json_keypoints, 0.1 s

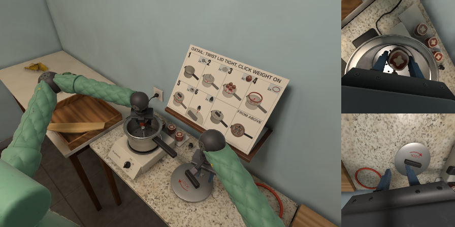R 601 -264 996, 0 0 -100, -18 98 0, 40. L 696 181 946, 24 19 -95, 62 -78 0, 53. Camera 173 -434 1716, 58 48 -66, 64 -76 1
{"right": {"points": [600.7, -263.4, 1115.9, 606.5, -293.1, 996.0, 595.7, -234.1, 995.9]}, "left": {"points": [666.9, 158.0, 1060.3, 718.6, 152.8, 946.2, 673.3, 209.6, 946.2]}}

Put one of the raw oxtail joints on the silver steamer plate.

{"right": {"points": [600.7, -263.3, 1115.9, 606.5, -293.0, 996.0, 595.7, -234.0, 995.8]}, "left": {"points": [666.8, 159.1, 1031.8, 716.8, 155.9, 917.7, 674.9, 208.5, 917.7]}}
